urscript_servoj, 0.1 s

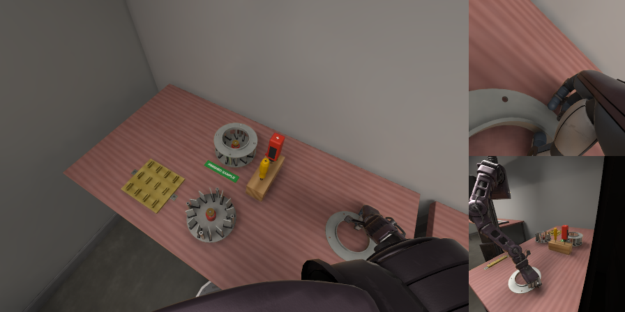R joints -18 42 -7 58 2 -18 73, 251 -520 -2, 0 0 -100, 67 -74 0, 19, tips 13 17 91, 14 59 91, 6 37 56, -8 35 50, -18 34 46. Torso joints 909. Base. Head -14 56. Camera 117 -19 798, 54 -13 -83, -23 -97 0
servoj([-0.3179, 0.7341, -0.1262, 1.0173, 0.0340, -0.3208, 1.2812])
rq_move(195)
set_thumb([0.013, 0.017, 0.091])
set_index([0.014, 0.059, 0.091])
set_middle([0.006, 0.037, 0.056])
set_ring([-0.008, 0.035, 0.050])
set_little([-0.018, 0.034, 0.046])
set_torso([0.909])
set_base([0.000, 0.000, 0.0000])
set_head([-0.2361, 0.9860])

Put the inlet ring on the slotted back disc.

servoj([-0.3167, 0.7348, -0.1287, 1.0152, 0.0361, -0.3201, 1.2804])
rq_move(242)
set_thumb([0.014, 0.027, 0.088])
set_index([0.016, 0.047, 0.087])
set_middle([0.006, 0.037, 0.055])
set_ring([-0.008, 0.035, 0.049])
set_little([-0.018, 0.034, 0.045])
